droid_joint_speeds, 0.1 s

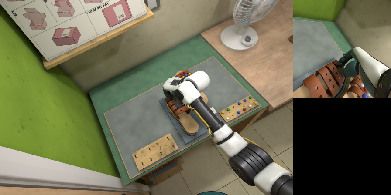R joints 49 2 57 16 -67 -21, 687 -214 115, 6 2 -100, 95 32 6, 4, tips 16 36 124, 24 53 125, 6 58 125, -10 42 58, -22 41 53. Torso joints 451. Base. Camera 338 22 896, 47 -16 -87, -58 -79 -17

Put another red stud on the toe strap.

[0.01, 0.00, 0.00, 0.00, -0.01, 0.00, 0.99, 0.000, -0.031, 0.010, 0.006, 0.024, 0.009, 0.000, 0.020, 0.005, 0.000, 0.000, 0.000, 0.000, 0.000, 0.000, 0.000, 0.000, 0.000, 0.00]
